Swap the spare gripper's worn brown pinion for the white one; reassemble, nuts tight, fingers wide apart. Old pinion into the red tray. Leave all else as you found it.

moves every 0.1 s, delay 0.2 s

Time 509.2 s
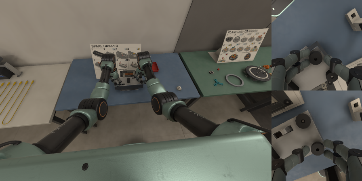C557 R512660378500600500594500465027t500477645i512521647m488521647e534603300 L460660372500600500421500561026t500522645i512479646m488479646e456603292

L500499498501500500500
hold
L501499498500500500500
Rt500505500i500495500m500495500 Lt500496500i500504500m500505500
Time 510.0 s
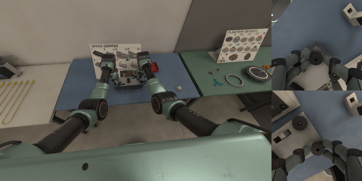C557 R512661378500600500592500460021t500480645i512518647m488519647e534603301 L460661372500600500425500566021t500520645i512481646m488482647e456604292

R500499498500463500500t500519492i500485494m500485494 L499499498500463500500t500486494i500510496m500511496
R500499498500448500500t500526487i500479491m500480492 L499499498500448500500t500476490i500515494m500518493
R500498498500442500500m500482492 L500498498500442500500t500482493i500511496m500516494
R501498498500441500500i500478491m500482493 L500498498500441500500t500482492i500513495m500518493
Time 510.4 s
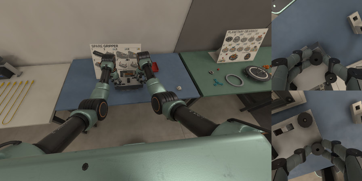C557 R512661378500600500599500488018t500482645i512517647m488516646e534603301 L460661372500600500409500542018t500518645i512484646m488482647e456604292

R501498498500441500500m500482492 L500498498500441500500t500480490i500515494m500520492
R501498498500441500500 L500498498500441500500t500477488i500517493m500522490
R501498498500442500500 L501498498500442500500m500521491
R501498498500441500500 L501498498501441500500t500480490i500514494m500519492
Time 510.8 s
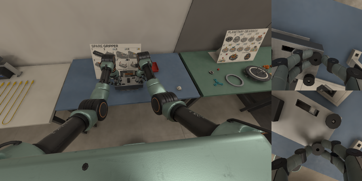C557 R513661377500600500573500568016t500483645i512517647m488515646e534604300 L460661372500600500409500458016t500517645i512485646m488483646e456604292

R501498499500442500500 L501498498501442500500t500478489i500516493m500521491
R501497499500441500500 L501497498500441500500
R501497499500441500500 L501497499499441500500
R501497499500442500500 L501497499500442500500
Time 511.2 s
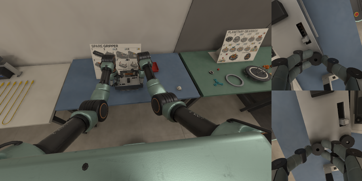C557 R513661377500600500496500600016t500483645i512517647m488515646e534604300 L461661371500600501473501404015t500516644i512485646m488483646e456605291

R501496499500441500500 L500496499501441500500
R501495499500441500500 L500495499500441500500
R500495499500442500500 L500495499500442500500
R500496499500442500500 L500495499500442500500
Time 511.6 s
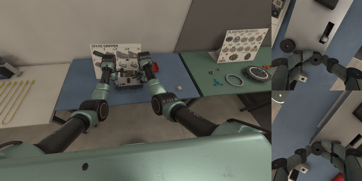C557 R513660377500600500420500561016t500483645i512517647m488515646e535604299 L461661371500600500557500418015t500516644i512485645m488483646e456605291

R500498499500440500500 L500495499501440500500
R500499499501451500500 L500496499500451500500
R500500498501476500500 L501500498500476500500
R500500499500494499500 L500500499500494500500
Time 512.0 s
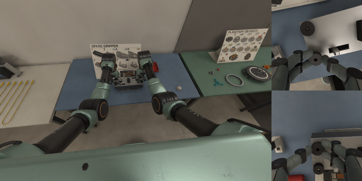C557 R513659378500600500403500478016t500483645i512517647m488515646e535603301 L461659372500600500600500491015t500516644i512485645m488483646e456604292

hold
R500498499500500500500
hold
R502496498500504500500 L500496498500503500500
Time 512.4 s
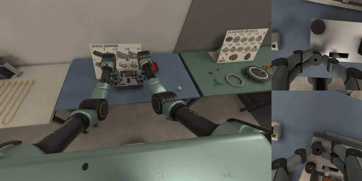C557 R513659378500600500410500457016t500483645i512517647m488515646e535603301 L461660372500600500599500513015t500516644i512485645m488483646e456604292

R503489498500512500500 L499489498500510500500
R507486499500524500500 L494486498500521500500
R514490499500538500500 L487489497500533500500
R518495499500547500500 L481495495500540500500
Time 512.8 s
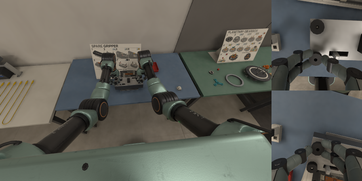C557 R514658378500600500407500464016t500483644i512517647m488515646e535604300 L461658372500600500600500506015t500516644i512485645m488483646e456604292

R520498500500551500500 L479498495500544500500
R520499501500552500500i500477490m500482493 L478499496500545500500
R520500500500551500500 L479500496500544500500
R518502499500551500500 L480503496500544500500
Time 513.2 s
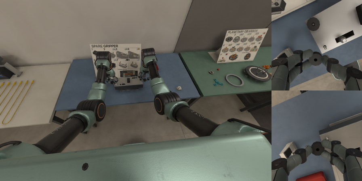C557 R521655378500600500404500529016t500483644i512517647m488515646e538605301 L454655371500600500587500451015t500516644i512485645m488483646e453606291

R515508499500552500500 L484509496500544500500
R511513500500547500500 L489515497500539500500
R507517500500537500500 L494519498500528500500
R503521499501524500500 L498523499500516500500
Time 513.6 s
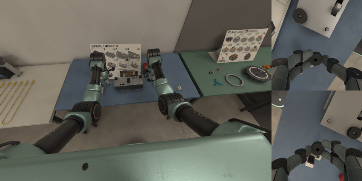C557 R528657379500600500452500588016t500483644i512517647m488515646e543607301 L446657370500600500539500408015t500516644i512485645m488483646e447608290

R501528498501511500500 L500528499500508500500
R500529499 L500528498
R500526499 L500523498501500500500
R500517499 L500515499
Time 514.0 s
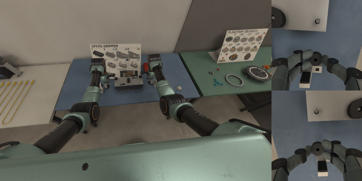C557 R530667379500600500489500599016t500483644i512517647m488515646e545608300 L444668370500600499511499401015t500516644i512485645m488483646e446608290

R500508498 L500507499
hold
hold
R500498499
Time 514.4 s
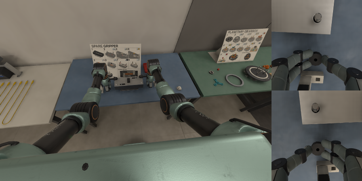C557 R530676379500600500489500599016t500483644i512517647m488515646e545607301 L444676370500600500511500401015t500516644i512485645m488483646e445608290

R500501499 L500501498
R500506499 L500506498500500501500
R501509499 L500510498
R501508499 L501509499
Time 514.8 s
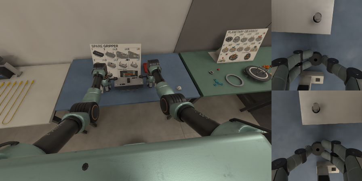C557 R530676379500600500488500599016t500483644i512517647m488515646e545607301 L444676369500600500511500401015t500516644i512485645m488483646e445608290

R500506499 L500505499
L500501499
hold
hold
